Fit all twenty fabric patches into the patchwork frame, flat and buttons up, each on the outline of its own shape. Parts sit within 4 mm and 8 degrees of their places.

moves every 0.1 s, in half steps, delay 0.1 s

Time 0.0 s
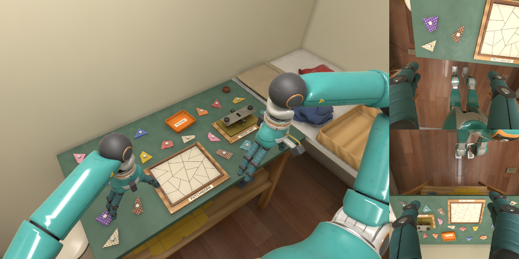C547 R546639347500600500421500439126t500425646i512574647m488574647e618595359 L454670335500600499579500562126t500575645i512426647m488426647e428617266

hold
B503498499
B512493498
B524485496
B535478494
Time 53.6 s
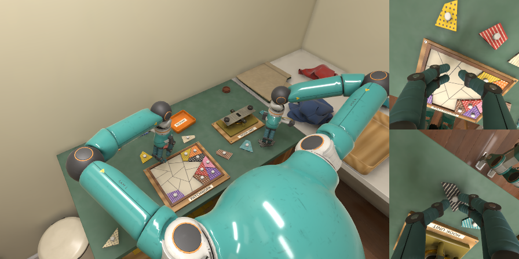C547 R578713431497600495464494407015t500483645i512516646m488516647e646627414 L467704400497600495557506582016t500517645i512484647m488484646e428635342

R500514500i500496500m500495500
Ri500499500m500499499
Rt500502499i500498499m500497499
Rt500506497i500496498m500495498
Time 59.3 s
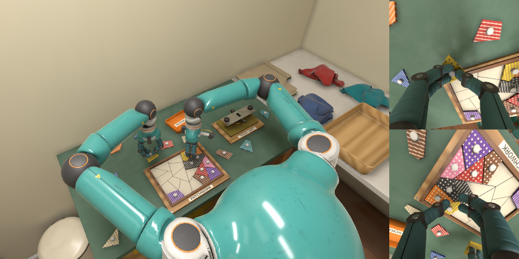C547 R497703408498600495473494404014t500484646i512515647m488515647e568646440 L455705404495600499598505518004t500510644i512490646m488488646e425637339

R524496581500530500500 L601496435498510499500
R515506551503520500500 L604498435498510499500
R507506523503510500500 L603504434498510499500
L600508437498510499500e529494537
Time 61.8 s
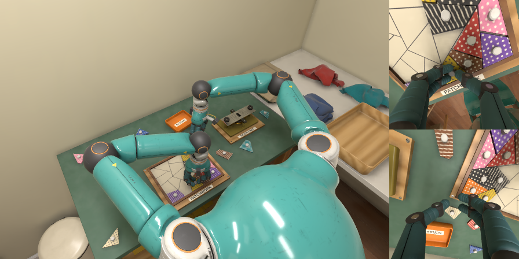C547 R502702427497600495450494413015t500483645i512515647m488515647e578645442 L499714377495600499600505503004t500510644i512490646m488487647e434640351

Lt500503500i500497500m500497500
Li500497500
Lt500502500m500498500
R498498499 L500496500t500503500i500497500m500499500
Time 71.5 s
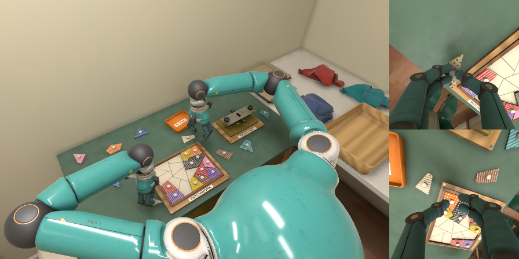C547 R505696424503600496583496444016t500483645i512516646m488516647e574644441 L461704355498600494532506595004t500510645i512489646m488490646e413631301

R568484607501536498500 L561502558501584498500
R567484608500536500500 L563502559501584498500
R569488608500536500500 L565502560500584500500
R569490605501536498500 L562502560500582500500
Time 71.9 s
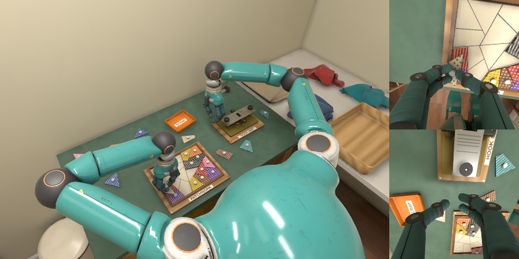C547 R517693445503600495567495426016t500483645i512516646m488516647e590641442 L473705367496600496577506563004t500510645i512489646m488490646e418633323

R569490605501536498500e539488496 L561504558501582498500e543508577
R568492607500536500500e529486496 L561506558501582498500e547504572
R568490607502536501500e517496498 L560508556501580498500
R566494603503534500500e506498499 L551510549500570500500
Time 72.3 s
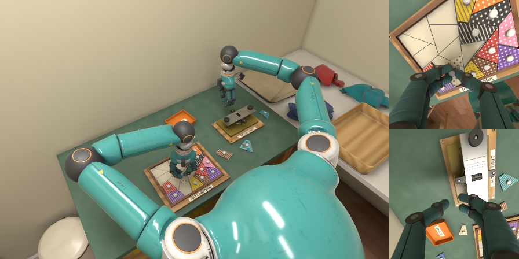C547 R534691472501600494541494409016t500483645i512516646m488516647e599639441 L488706382495600499600505498004t500510645i512489646m488490646e427635341

R562498594501532498500 L539514537500556500500i500505498
R546496571503526500500 L522520520503532500500
R530504545501516498500 L506528505
R514502521501508498500 L500518500
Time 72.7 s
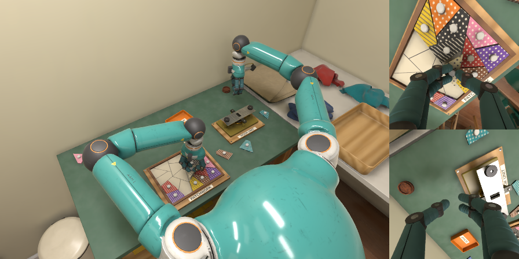C547 R544690489500600495522495402016t500483645i512516646m488516647e599639441 L495709389495600501594505466004t500510645i512489646m488490646e434638351

R502500507
hold
R500500500
hold
L497502500
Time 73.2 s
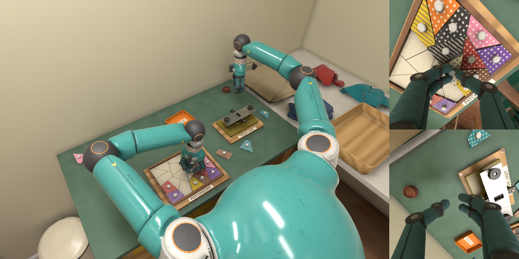C547 R546690492500600495518495402016t500483645i512516646m488516647e598640441 L495711389495600502594505465004t500510645i512489646m488490646e434640351

L494504501500498500500
L496508502
L499508502
L500508500
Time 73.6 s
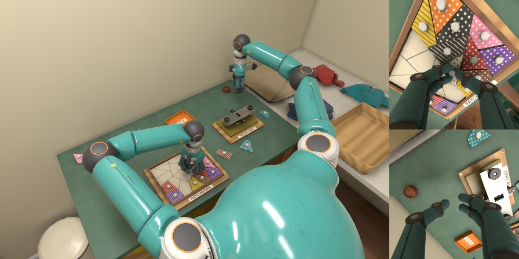C547 R546690492500600495518495402016t500483645i512516646m488516647e598640441 L494712389495600501594505466004t500510645i512489646m488490646e434640350

L500508500
L502506501
L502504504
hold
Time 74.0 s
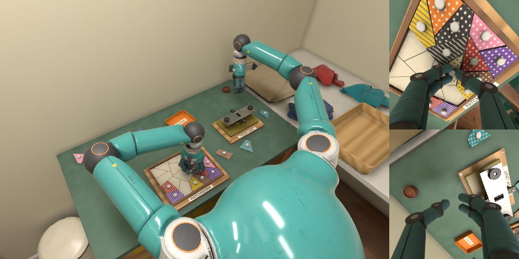C547 R546690492500600495518495402016t500483645i512516646m488516647e598640441 L494714389495600502594505466004t500510645i512489646m488490646e434641351

Lt500497499i500503499
L500498500t500499500i500501500m500501500
Lt500501500i500499500m500499500
L500498500t500502500i500498500m500498500
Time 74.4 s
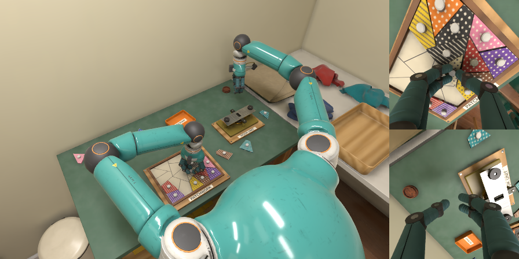C547 R546690492500600495518495402016t500483645i512516646m488516647e598640441 L494714389495600501594505466005t500511645i512489646m488490646e434641351

Lt500503500i500496500m500496500
Lt500503500
Lt500503500m500497500
L501496498t500503500i500500499m500499500
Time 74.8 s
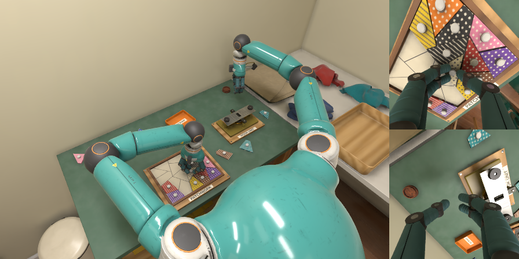C547 R546690492500600495518495402016t500483645i512516646m488516647e598640441 L494714389495600502594505466011t500513645i512485646m488486646e434641351

L501480498500494500500i500501500
L500462500500488500500t500502500i500500501
L499456502500486500500i500499501m500499500
L500458500499486502500
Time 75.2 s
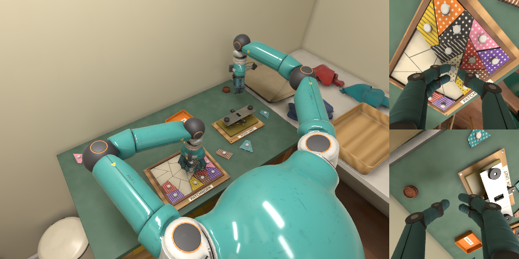C547 R546690492500600495518495402016t500483645i512516646m488516647e598640441 L494708389495600501596505472014t500516645i512485646m488486646e434639351

L500474500i500499500
L502492501500498500500
L500500500
hold
B500500499
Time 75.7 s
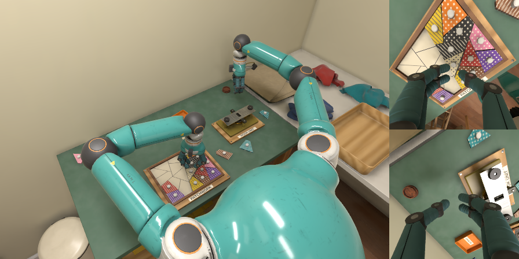C547 R546690492500600495518495402016t500483645i512516646m488516647e598640441 L494703389495600501597505476015t500517645i512484647m488485646e435635350

B500503490
B499509474
B498516456
B498521444
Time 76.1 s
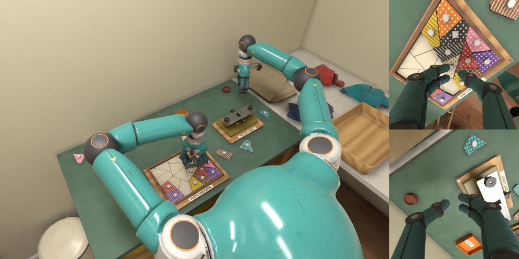C547 R554691491500600495513495401016t500483645i512516646m488516647e601640439 L497703391495600501596505471015t500517645i512484647m488485646e435635353

B499522439
B499522439
B499519447
B499514461
